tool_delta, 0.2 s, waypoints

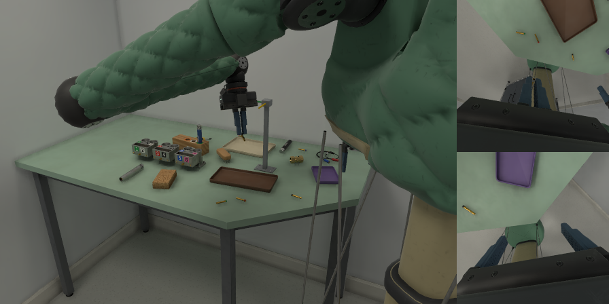R 429 538 1105, 0 100 0, 93 0 37, 110. L 36 402 1088, 10 94 -33, 96 0 29, 6. Base. Camera 658, -1 40 92, 100 1 0

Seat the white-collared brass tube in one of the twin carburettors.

R500499500 L500499500500500500498 B508550471
